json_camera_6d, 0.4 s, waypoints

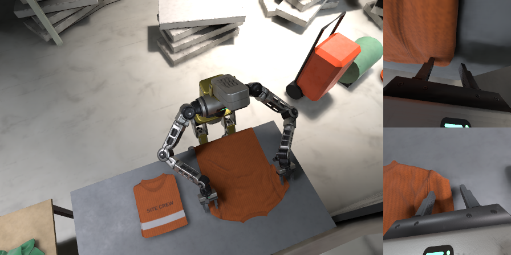R 121 503 1541, 25 88 40, -94 32 -13, 61. L 614 345 1601, 26 88 40, 94 -33 12, 60. Base. Camera 2430, -4 -45 -89
{"right": {"position": [0.121, 0.503, 1.541], "rotation": [0.244, 0.344, -0.907, -0.937, 0.325, -0.129], "gripper": 0.061}, "left": {"position": [0.614, 0.345, 1.601], "rotation": [-0.242, -0.346, 0.906, 0.935, -0.331, 0.123], "gripper": 0.060}, "base": [0.000, 0.000, 0.000]}

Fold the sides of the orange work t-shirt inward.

{"right": {"position": [0.121, 0.505, 1.546], "rotation": [0.244, 0.344, -0.907, -0.937, 0.325, -0.129], "gripper": 0.061}, "left": {"position": [0.615, 0.347, 1.605], "rotation": [-0.242, -0.346, 0.906, 0.935, -0.331, 0.124], "gripper": 0.060}, "base": [0.000, 0.000, 0.000]}
